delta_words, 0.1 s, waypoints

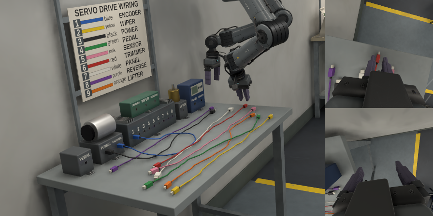R 213 504 2281, -8 100 4, 54 1 84, 94. L 329 540 1989, 23 91 36, 84 0 -54, 22. Base. Camera 1411, -3 27 96, 99 11 0

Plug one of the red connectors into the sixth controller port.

R right 0 ccw 1 L left 1 down 12 away 1 B500500500
